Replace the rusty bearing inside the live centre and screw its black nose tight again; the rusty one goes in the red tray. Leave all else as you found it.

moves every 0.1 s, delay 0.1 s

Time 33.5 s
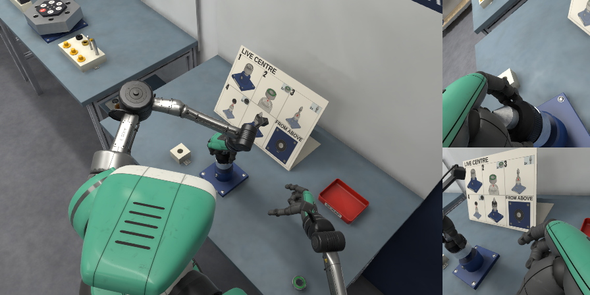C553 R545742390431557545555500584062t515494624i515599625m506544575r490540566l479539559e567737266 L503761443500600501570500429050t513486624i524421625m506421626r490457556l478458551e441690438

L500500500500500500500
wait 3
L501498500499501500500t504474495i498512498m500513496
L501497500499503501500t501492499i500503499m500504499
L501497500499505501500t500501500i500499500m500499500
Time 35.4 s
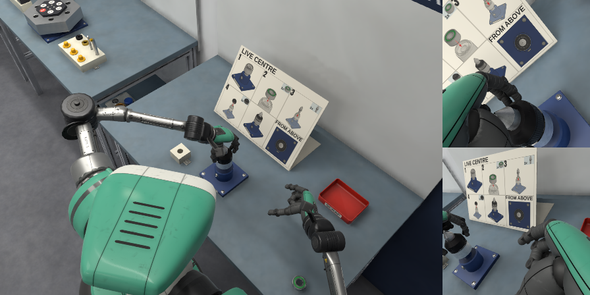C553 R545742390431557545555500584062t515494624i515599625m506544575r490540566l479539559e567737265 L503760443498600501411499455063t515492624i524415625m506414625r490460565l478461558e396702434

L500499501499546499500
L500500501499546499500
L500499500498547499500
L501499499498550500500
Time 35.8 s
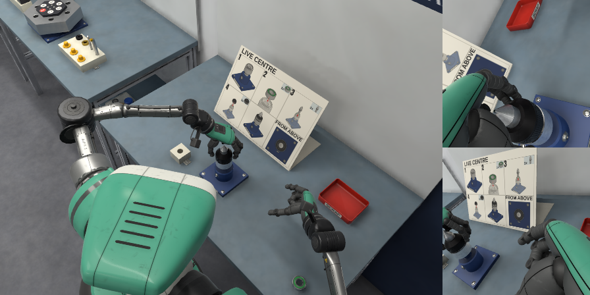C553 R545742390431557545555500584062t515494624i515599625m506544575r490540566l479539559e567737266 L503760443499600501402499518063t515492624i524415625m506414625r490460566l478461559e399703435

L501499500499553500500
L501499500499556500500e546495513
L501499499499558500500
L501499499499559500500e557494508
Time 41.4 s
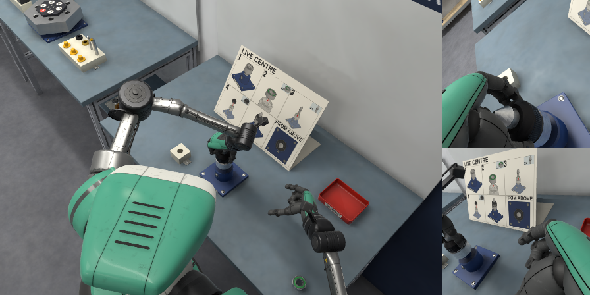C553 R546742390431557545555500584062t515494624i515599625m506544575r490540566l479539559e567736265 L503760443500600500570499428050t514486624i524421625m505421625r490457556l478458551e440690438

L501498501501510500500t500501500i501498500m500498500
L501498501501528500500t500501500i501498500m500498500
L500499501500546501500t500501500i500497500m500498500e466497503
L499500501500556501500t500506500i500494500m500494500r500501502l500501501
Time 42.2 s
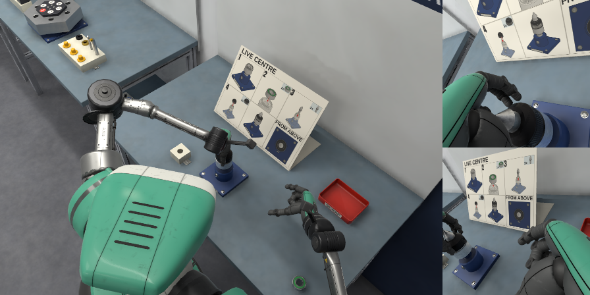C553 R545742390431557545555500584062t515494624i515599625m506544575r490540566l479539559e567736265 L503760443499600500468500405066t515495624i524414625m506414625r490459560l479461555e410694438

L499500500500557500500t500497500r500501505l500500503
L499500499499553499500r500500502
L500500500499549499500r500500502l500500502
L500501500499546499500
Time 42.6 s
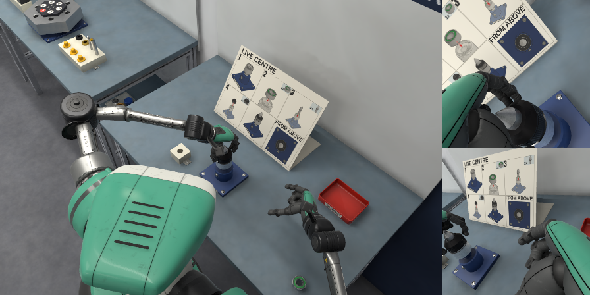C553 R545742390431557545555500584062t515494624i515599625m506544575r490540566l479539559e567736265 L503760443499600500411499455063t515492624i523415625m506415625r490460565l479461558e396702434

L500500500499546500500
L500499500499546500500
L500499500499548499500
L501499500499550499500
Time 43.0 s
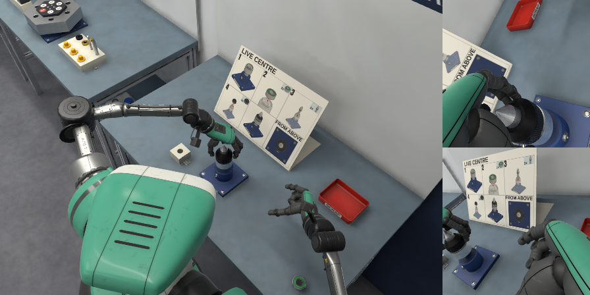C553 R546742390431557545555500584062t515494624i515599625m506544575r490540566l479539559e567736265 L503760443499600501402499518062t515492624i523415625m506415625r490460566l478461560e399702436

L501499500499552499500
L501499499499556500500
L501500499499558501500e552496511
L501500498499560501500
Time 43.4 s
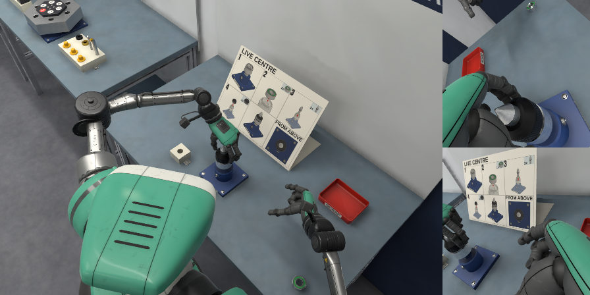C553 R546742390431557545555500584062t515494624i515599625m506544575r490540566l479539559e567736265 L503760443500600501440499580062t515492624i523415625m506415625r490460566l478461560e415701440

L501500499499560501500e557495503
L501499499499559501500
L500499498500559501500
L500501498501559501500e543497494
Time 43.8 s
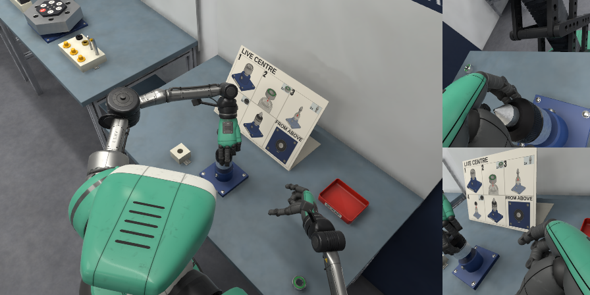C553 R546742390431557545555500584062t515494624i515599625m506544575r490540566l479539559e567736265 L503760443501600500519500598062t515492624i523415625m506415625r490460566l478461560e436701441

L500501499501549502500
L500499500501527502500
hold
L499500500
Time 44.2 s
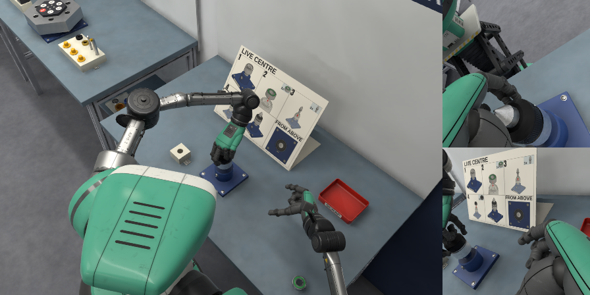C553 R546742390431557545555500584062t515494624i515599625m506544575r490540566l479539559e567736265 L503760443500600500568500574062t515492624i523415625m506415625r490460566l478461560e444699439

L499500500500500500500
hold
hold
L500500499500498500500t500495500i500505500m500505500
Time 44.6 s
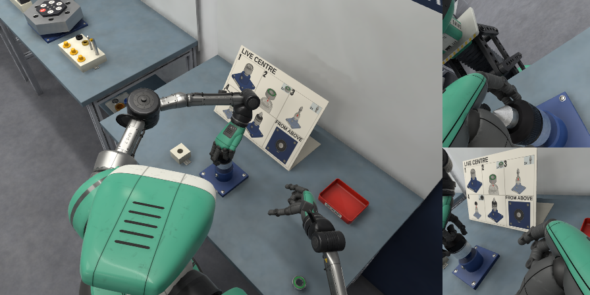C553 R546742390431557545555500584062t515494624i515599625m506544575r490540566l479539559e567736265 L503760443500600500568500573062t515492624i523415625m506415625r490460566l478461560e444700439

L500500500500497500500t500489500i500511500m500511500
L500499500500495500500t500495500i500502500m500502500
L500499500500490500500t501483498i500507499m500507498r500500498l501500498
L500499501500472500500t503468493i499514498m500514496r500500497
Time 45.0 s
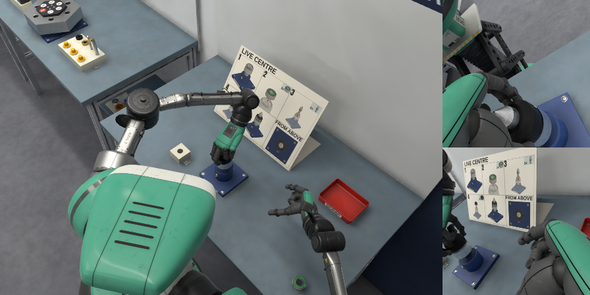C553 R546742390431557545555500584062t515494624i515599625m506544575r490540566l479539559e567736265 L503760443500600500562500579053t515487624i524419625m506419625r490460566l479461559e443700440

L500499501500454500500t504459488i498521496m499520494l501500497e471502505
L500498501500443500500r500500497l501500497
L500498501500441499500t504458486i498524495m499523493r500500497e452498503
L500498501500441499500i498524495r500500497l500500498
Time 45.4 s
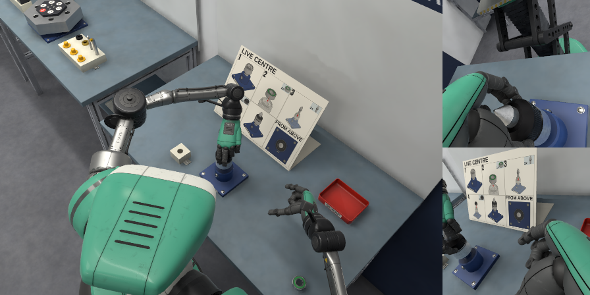C553 R545742390431557545555500584062t515494624i515599625m506544575r490540566l479539559e567736265 L503760443499600500495500600050t515484624i524419625m506419625r490460562l479461556e429701441

L500499501500440499500r500500497l500500498
L500499501500440499500t504459486l500500498e444502492
L500499501501441499500r500499497l500499498
L500499501501444499500
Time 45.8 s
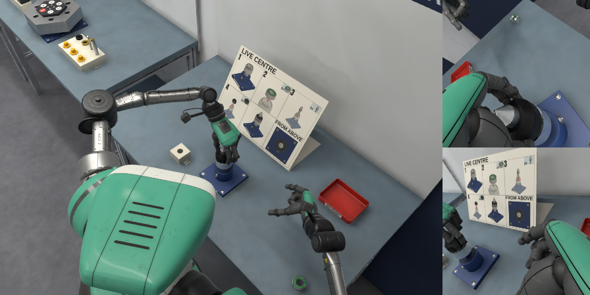C553 R545742390431557545555500584062t515494624i515599625m506544575r490540566l479539559e567736265 L503760443499600500423499563050t516484624i525420625m506419625r491460559l479461553e407701438

L500499501501448499500
L500500502500451499500t503460487m499522494r499499499l500499499
L501500502500453499500
L501499502500453500500t502461488i497522496r499499499l500499499
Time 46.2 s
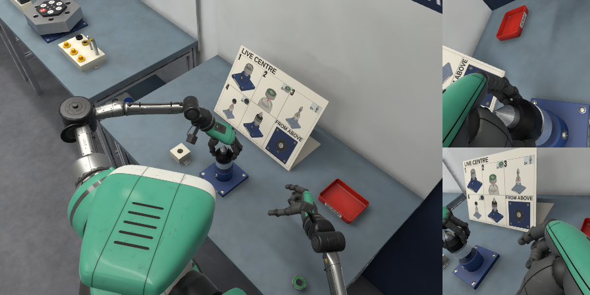C553 R545742390431557545555500584062t515494624i515599625m506544575r490540566l479539559e567736265 L503760443500600500400500499050t517485625i525420625m506420625r490458557l478459552e396703434

L501499502501453500500t501461488m500520495r500499499l500499499
L501499502501452500500t501461488i497520496m500519495
L500499502501450499500t500462489m500518495r500499499
L501499502501445500500i498519497m499517495
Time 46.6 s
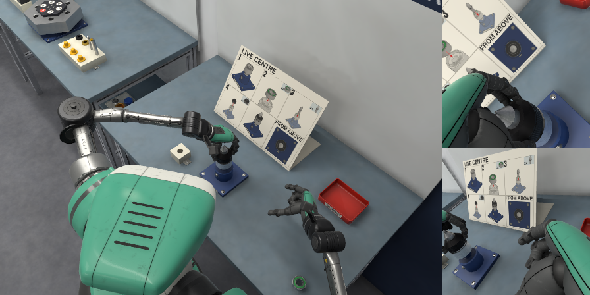C553 R545742390431557545555500584062t515494624i515599625m506544575r490540566l479539559e567736265 L503760442500600499422499437050t516486624i524421625m507421625r490457556l478458551e398702435

L501498502501441500500t501463489i498518497
L501498502501440500500
L501498502501440501500e561485509
L500498502501440501500t503463490i498516497e561487504
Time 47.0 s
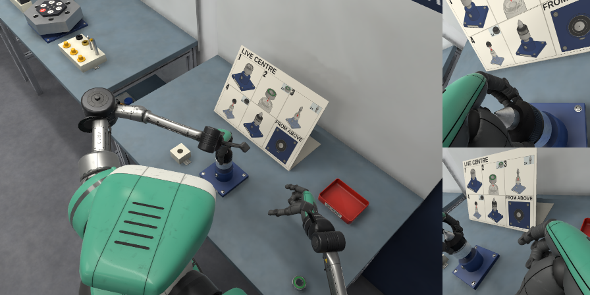C553 R546742390431557545555500584062t515494624i515599625m506544575r490540566l479539559e567736265 L503760443501600499493499400050t514487624i524422625m506422625r490457556l478458551e419698440

L500498501500440501500e557488499
Re500500500 L500498500500440501500m500516495e553480493
L500497500500453502500t506463491m500516496e541478490
L500497500500475502500
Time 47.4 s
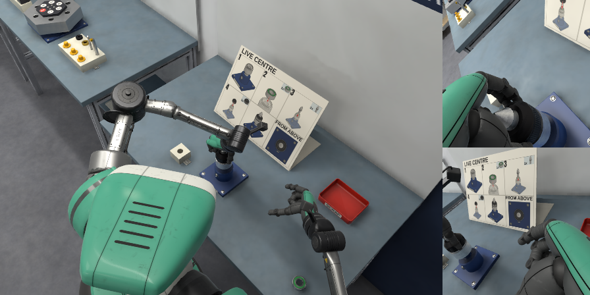C553 R546742390431557545555500584062t515494624i515599625m506544575r490540566l479539559e567736265 L503760443501600500565499424050t512487624i523422625m506421625r490457556l478458551e439691439

L500497500500492501500
hold
hold
L500500500500500500500
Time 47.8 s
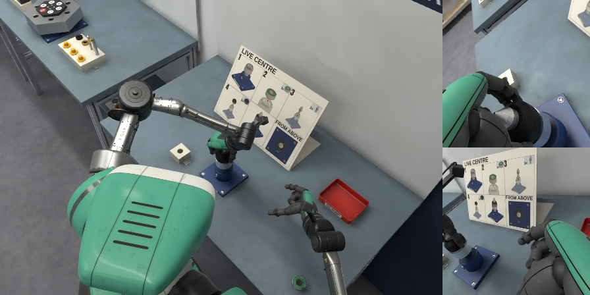C553 R545742390431557545555500584062t515494624i515599625m506544575r490540566l479539559e567736265 L503760443501600500571500429050t513486624i523422625m506421625r490457556l478458551e440690438

hold
Lt507464490m500517495
hold
L500500500500500500500
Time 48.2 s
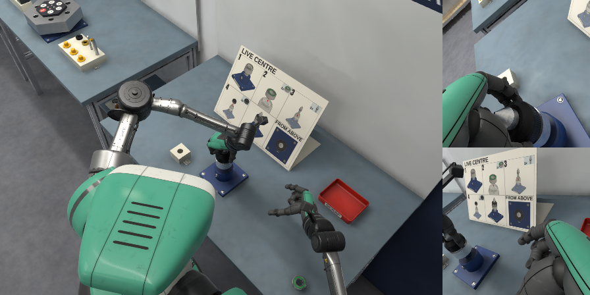C553 R545742390431557545555500584062t515494624i515599625m506544575r490540566l479539559e567736265 L503760443502600501571499429050t513486624i523422625m506421625r490457556l478458551e440690438

hold
hold
hold
L500498501499502502500t505474495i499512498m500512497
L500497501499503502500t501492500i500503500m500504500
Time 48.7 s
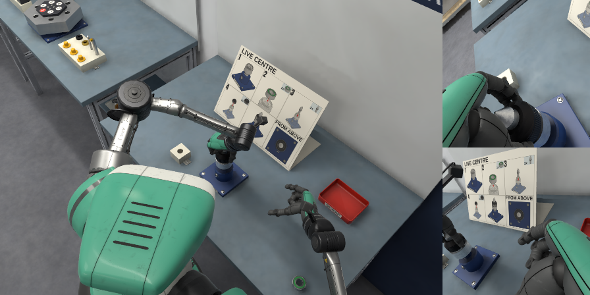C553 R545742390431557545555500584062t515494624i515599625m506544575r490540566l479539559e567736265 L503760443502600501570499429050t514486624i523422625m506421625r490457556l478458551e440690439

L500497500499505502500t500501500i500499500m500499500
L500498500500510501500i500499500m500498500
L500499500500528501500t500501500i500498500m500498500
L500499500500546501500t500501500i500498500m500498500e466497503
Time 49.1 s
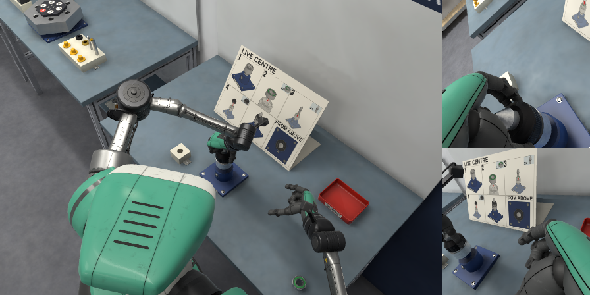C553 R546742390431557545555500584062t515494624i515599625m506544575r490540566l479539559e567736265 L503760443501600501562500421055t514489624i523420625m506419626r490457556l478458551e437690439

L499499500500557501500t500506499i500494500m500494500r500501502l500501501
L498500500500559501500i500495500r500502504l500501504e446504500
L498501500500559501500t500503500i500497500m501498500r500501503l500501503
L499501500500560501500t501499501r500501506l501501505
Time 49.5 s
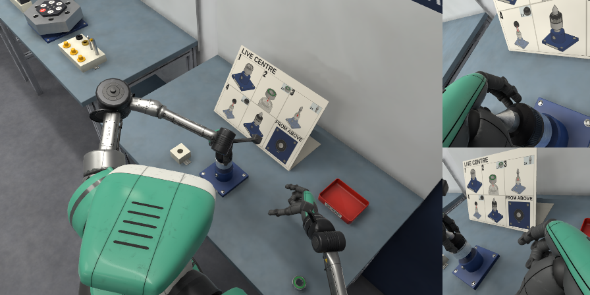C553 R546742390431557545555500584062t515494624i515599625m506544575r490540566l479539559e567736265 L503759443500600500488500401065t514494624i523415626m506414626r490459559l478459553e416691439

L498501500500559501500
L498501500500557500500t501498500r500500504l500500503
L499501500499553500500r500500502l500500502e466516488
L499501500499549500500t500499500r500500502
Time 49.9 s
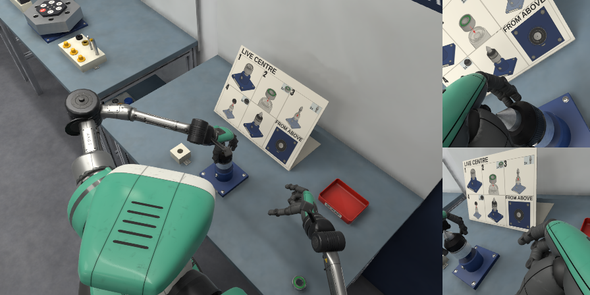C553 R546742390431557545555500584062t515494624i515599625m506544575r490540566l479539559e567736265 L503759443499600500420500440063t515492625i523415626m507415626r490459564l478460557e398700435

L499500501499546500500
L499501501499545499500l501500501
L500500501499545499500r500500501
L500500500499547500500
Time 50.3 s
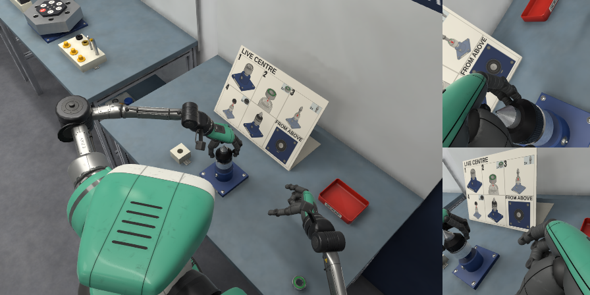C553 R546742390431557545555500584062t515494624i515599625m506544575r490540566l479539559e567735265 L503760443499600501400499500062t515492625i523415626m507415626r490459565l479460559e397701434

L501499499499549500500l500501501
L501499499499552500500e535494512
L501499499499556500500
L501499499499558500500
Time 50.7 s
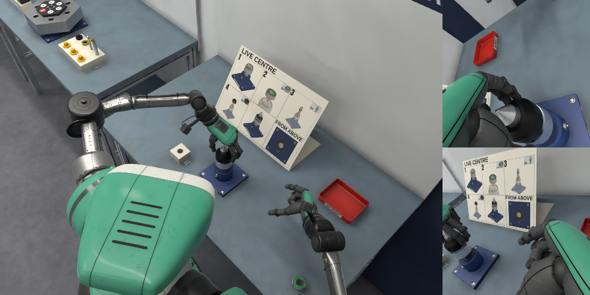C553 R545742390431557545555500584062t515494624i515599625m506544575r490540566l479539559e567736265 L503760443500600501424499565062t515492625i523415626m507415626r490459566l479461560e410700439

L501499499499559501500e556497508
L501500499499560501500
L501500499499560501500e558497500
L500500498500560502500
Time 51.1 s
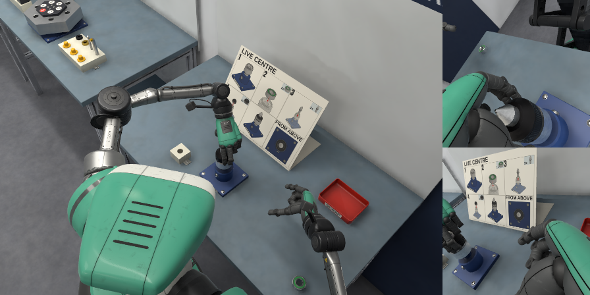C553 R546742390431557545555500584062t515494624i515599625m506544575r490540566l479539559e567736265 L503760443501600500497500600062t515492625i523415626m507415626r490459566l479461560e431699441

L500500498501559502500e544495493
L500500498500551502500
L499499499500529502500
L499500500500510501500
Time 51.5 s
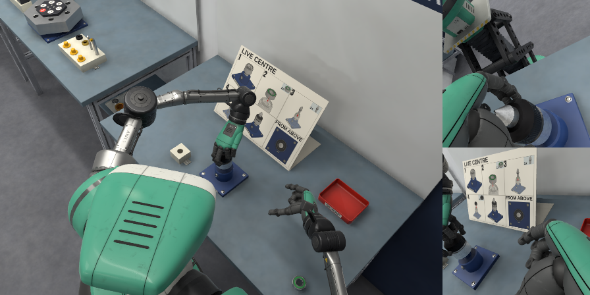C553 R546742390431557545555500584062t515494624i515599625m506544575r490540566l479539559e567736265 L503760443501600499566500575062t515492625i523415626m507415626r490459566l479461560e444698439

hold
hold
L500500499501498501500t500496500i500504500m500505500
L500500499501496500500t500491500i500510500m500510500
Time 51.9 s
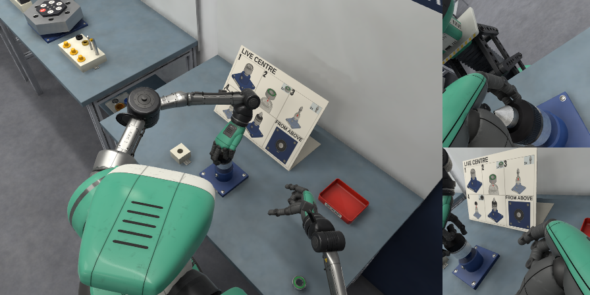C553 R546742390431557545555500584062t515494624i515599625m506544575r490540566l479539559e567736265 L503760443500600500568500573062t515492625i523415626m507415626r490459566l479461560e445698439

L500499500500495500500t500489500i500511500m500511500
L499499501500491500500t500498500i500501500m500502499
L500499501500474500500t501483497i499507499m499509497r500500498l500499498e486500503
L501499501500455499500t504467492i498515497m499516494r500500497l501500497
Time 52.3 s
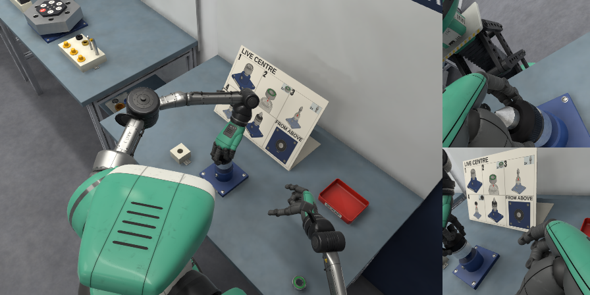C553 R546742390431557545555500584062t515494624i515599625m506544575r490540566l479539559e567736265 L503760443500600500559500580053t514487625i524419626m507419626r490459566l479461560e442698440

L500498501500444499500t505460488i498520496m499521494e460501506
L499498501500442499500t504462488r500500497l501499497
L499498501500442499500t503459486i498524495m500524493r500500497l501499497e449501501
L500498501499442499500
